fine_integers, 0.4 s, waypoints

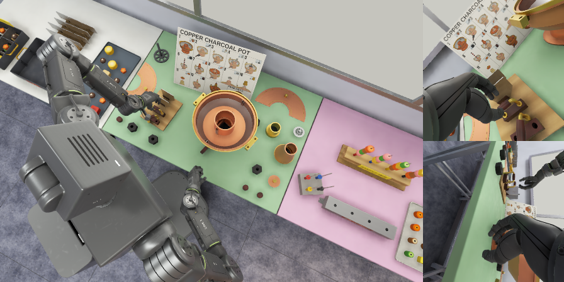R 283 -30 51, 67 -8 -74, 15 99 3, 28, tips 13 19 105, 20 60 106, 5 60 106, -8 34 55, -18 33 50. L 306 364 111, 0 1 -100, -95 -32 0, 25, tips 12 -21 104, 20 -58 105, 5 -58 105, -9 -34 56, -18 -33 50. Base. Camera 221 -183 1228, 16 21 -96, 78 -62 0
28271,-3034,5095,1970,23941,-366,2845,1254,1882,10483,2022,5960,10581,513,6014,10573,-836,3423,5536,-1799,3289,4999,30551,36364,11052,-25507,18245,15,2489,1233,-2072,10411,2024,-5826,10542,523,-5814,10513,-869,-3354,5557,-1776,-3279,4995,0,0,0

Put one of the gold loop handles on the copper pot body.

28281,-3035,5091,1969,23947,-370,2891,1271,1889,10485,2017,6044,10577,510,6021,10570,-838,3425,5551,-1776,3291,5001,30587,36391,8173,-25507,18250,145,2482,1232,-2060,10412,2024,-5843,10545,521,-5830,10519,-874,-3358,5564,-1796,-3270,4923,-4,-4,-2
